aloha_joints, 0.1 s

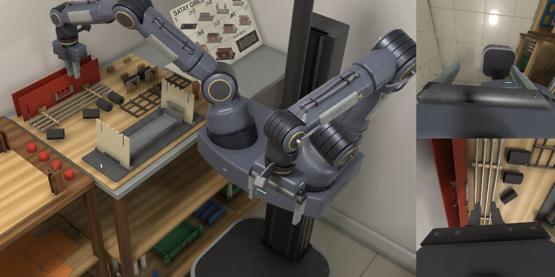R joints 48 33 -41 63 19 70 86, 220 -722 149, 0 0 -100, -18 98 0, 20. L joints -11 6 -1 103 -20 76 17, 386 221 276, 0 0 -100, 0 -100 0, 110. Torso joints 528. Base. Camera 1134 625 1178, -59 -48 -64, -64 77 2
[-0.200, 0.108, -0.010, 1.799, -0.353, 1.319, 0.293, 1.00, 0.839, 0.580, -0.714, 1.103, 0.334, 1.226, 1.504, 0.18, 0.528, 0.000, 0.000, 0.000]

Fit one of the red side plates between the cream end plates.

[-0.200, 0.109, -0.011, 1.799, -0.353, 1.319, 0.293, 1.00, 0.944, 0.679, -0.716, 0.933, 0.406, 1.301, 1.610, 0.18, 0.528, 0.000, 0.000, 0.000]
